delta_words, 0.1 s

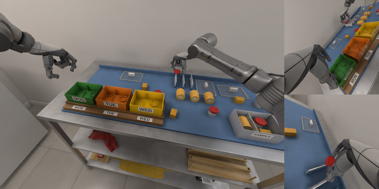R 220 408 665, 0 100 1, -55 -1 83, 23, tips 15 23 122, 17 76 124, 7 48 70, -11 45 62. L -326 285 444, 0 100 0, -58 0 -82, 30, tips 14 -19 122, 17 -83 124, 7 -47 80, -11 -44 71. Base. Head 0 42. Camera 495, 0 67 74, 100 0 0

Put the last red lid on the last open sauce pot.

R right 49 near 27 tipaway 0 close 15t500505499i500495499m500500500r500500500 L right 1 tipaway 0 close 1t500500500i500499500m499500500r500500500
